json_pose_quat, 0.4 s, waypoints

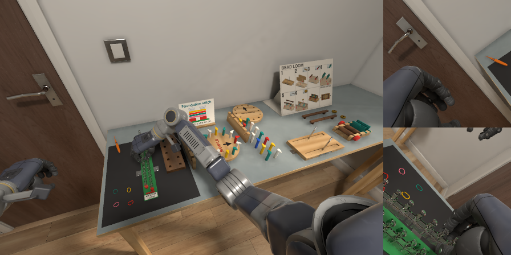R 571 34 71, 17 19 -97, -11 98 18, 6, tips 15 35 124, 20 57 126, 4 56 125, -12 54 121, -27 53 109. L 489 287 171, 34 0 -94, -94 0 -34, 21, tips 15 -29 124, 21 -65 126, 4 -65 126, -12 -65 122, -27 -67 109. Base. Camera 114 -26 597, 72 -24 -65, -32 -95 0
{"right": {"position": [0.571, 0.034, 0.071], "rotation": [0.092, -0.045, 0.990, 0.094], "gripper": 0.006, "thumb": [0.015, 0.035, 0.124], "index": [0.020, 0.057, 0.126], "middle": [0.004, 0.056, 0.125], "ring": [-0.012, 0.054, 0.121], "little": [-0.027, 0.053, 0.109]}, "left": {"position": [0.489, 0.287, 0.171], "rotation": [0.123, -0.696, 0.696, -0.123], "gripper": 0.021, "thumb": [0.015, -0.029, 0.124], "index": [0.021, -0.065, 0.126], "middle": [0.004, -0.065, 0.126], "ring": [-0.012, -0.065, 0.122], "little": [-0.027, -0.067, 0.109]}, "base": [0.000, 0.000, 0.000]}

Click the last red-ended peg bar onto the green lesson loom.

{"right": {"position": [0.570, 0.039, 0.065], "rotation": [0.099, -0.034, 0.994, 0.034], "gripper": 0.000, "thumb": [0.015, 0.050, 0.119], "index": [0.020, 0.047, 0.122], "middle": [0.004, 0.052, 0.123], "ring": [-0.013, 0.052, 0.121]}, "left": {"rotation": [0.120, -0.697, 0.696, -0.121], "gripper": 0.022, "thumb": [0.015, -0.028, 0.124], "index": [0.021, -0.066, 0.126], "middle": [0.003, -0.065, 0.126], "little": [-0.028, -0.067, 0.109]}, "base": [-0.001, 0.000, 0.000]}
